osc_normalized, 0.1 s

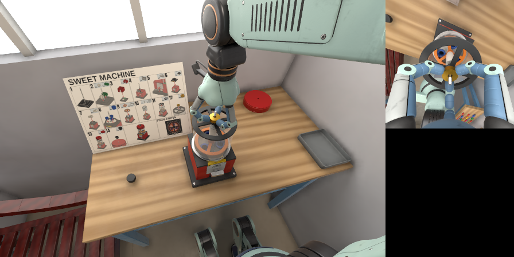R 347 43 259, 0 0 -100, -18 -98 0, 23, tips 0 -20 132, 17 10 131, -17 9 132. Base. Camera 63 189 619, 59 -17 -79, -28 -96 0

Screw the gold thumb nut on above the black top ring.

[0.000, 0.000, 0.000, -0.001, 0.002, -0.331, 0.87, 0.000, 0.000, 0.000, 0.000, 0.000, 0.000, -0.008, 0.002, 0.004, 0.000, 0.000, 0.000]
